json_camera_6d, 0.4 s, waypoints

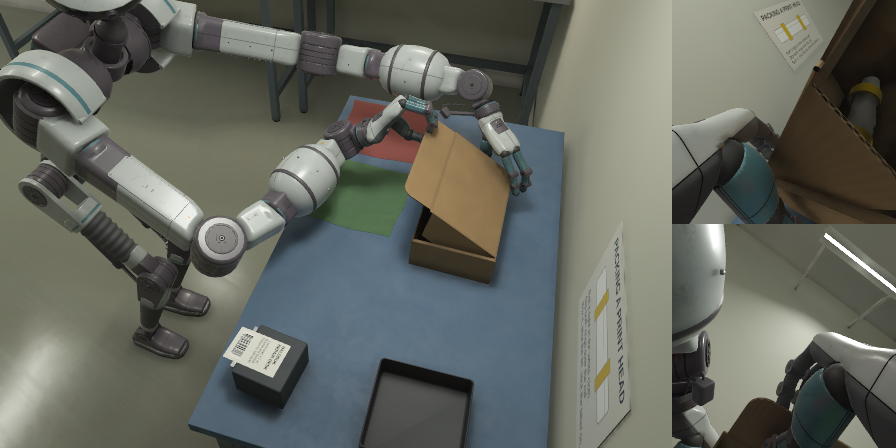R 247 -242 1382, 95 30 -11, 12 -65 -75, 19, tips 21 9 152, 29 49 137, 7 48 130. L 436 -118 1498, 20 82 54, -43 -42 80, 105, tips 21 5 154, 30 -121 155, 6 -121 154. Base. Camera 1939, 0 -68 -74
{"right": {"position": [0.247, -0.242, 1.382], "rotation": [0.299, -0.699, 0.650, 0.115, -0.649, -0.752], "gripper": 0.019, "thumb": [0.021, 0.009, 0.152], "index": [0.029, 0.049, 0.137], "middle": [0.007, 0.048, 0.130]}, "left": {"position": [0.436, -0.118, 1.498], "rotation": [-0.881, 0.390, -0.269, -0.430, -0.418, 0.800], "gripper": 0.105, "thumb": [0.021, 0.005, 0.154], "index": [0.030, -0.121, 0.155], "middle": [0.006, -0.121, 0.154]}, "base": [0.000, 0.000, 0.000]}

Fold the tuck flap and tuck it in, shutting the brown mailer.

{"right": {"position": [0.251, -0.242, 1.378], "rotation": [0.300, -0.699, 0.649, 0.086, -0.658, -0.748], "gripper": 0.018, "thumb": [0.021, 0.009, 0.152], "index": [0.029, 0.045, 0.132], "middle": [0.008, 0.048, 0.131]}, "left": {"position": [0.436, -0.118, 1.498], "rotation": [-0.881, 0.390, -0.269, -0.430, -0.418, 0.800], "gripper": 0.105, "thumb": [0.021, 0.005, 0.154], "index": [0.030, -0.121, 0.155], "middle": [0.006, -0.121, 0.154]}, "base": [0.000, 0.000, 0.000]}
